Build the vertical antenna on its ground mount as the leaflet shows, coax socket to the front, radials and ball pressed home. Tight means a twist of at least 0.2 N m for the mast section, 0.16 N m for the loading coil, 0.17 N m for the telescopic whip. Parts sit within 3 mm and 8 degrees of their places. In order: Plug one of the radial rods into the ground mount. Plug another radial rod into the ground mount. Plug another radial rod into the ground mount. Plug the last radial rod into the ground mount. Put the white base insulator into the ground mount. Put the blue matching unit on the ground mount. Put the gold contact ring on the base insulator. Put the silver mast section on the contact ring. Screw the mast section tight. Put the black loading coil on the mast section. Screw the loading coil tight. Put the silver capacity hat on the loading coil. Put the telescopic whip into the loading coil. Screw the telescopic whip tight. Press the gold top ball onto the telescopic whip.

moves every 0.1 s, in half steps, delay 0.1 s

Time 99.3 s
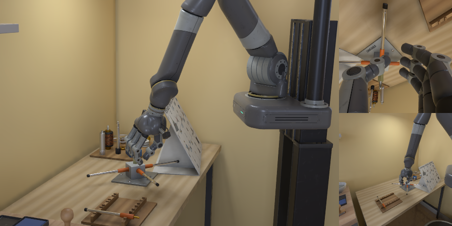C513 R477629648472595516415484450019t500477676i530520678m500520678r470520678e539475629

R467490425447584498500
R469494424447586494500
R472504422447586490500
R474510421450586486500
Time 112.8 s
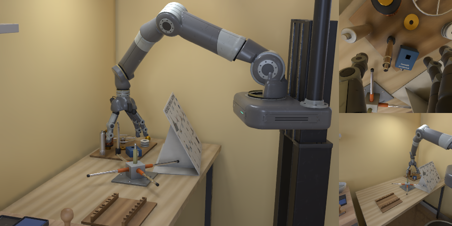C513 R453638745500600500583500556137t500420681i530606671m500580681r470606671e505510685

Rt500493497i500511491r500512491
Rt500499498i500509492m500498499
R499488507t500511499m500489499
R497474515m500489499
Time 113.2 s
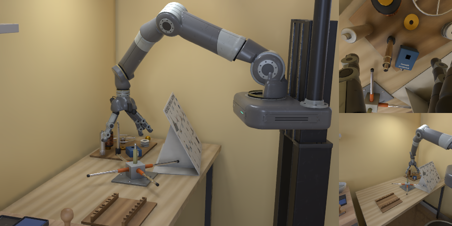C513 R453638745500600500583500556152t500408677i530621660m500589679r470623658e505510685

R495456525t500509499m500490499
R494444532t500508499i500504496m500489500
R494430540t500507500m500488500
R492420545t500507500m500488500
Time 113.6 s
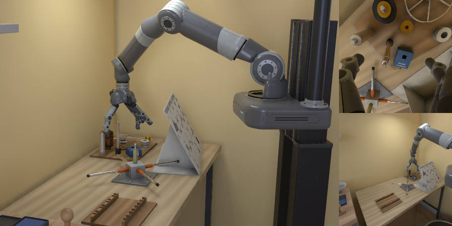C513 R452627751500600500583500556128t500422676i530620661m500573678r470624657e507506688

R493418547t500507500m500489500
R493418547t500507500m500488500
R495426546t500507499m500488500
R499434546t500508499m500488500
